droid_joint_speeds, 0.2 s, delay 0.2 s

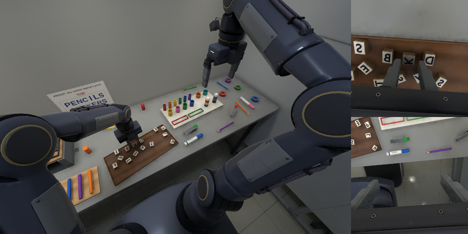R joints 27 -4 23 73 -19 107 -11, 336 -365 377, 0 0 -100, 0 -100 0, 110. L joints -38 44 -12 96 -12 52 46, 441 -1 52, 0 -1 -100, 15 -99 1, 31. Torso joints 437. Base. Camera 41 -37 648, 58 -30 -76, -46 -89 0

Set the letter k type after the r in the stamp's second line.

[0.00, 0.00, 0.00, 0.00, 0.00, 0.00, 0.00, 0.00, 0.03, 0.11, -0.02, 0.06, 0.00, -0.17, 0.03, 0.72, 0.000, 0.000, 0.000, 0.00]
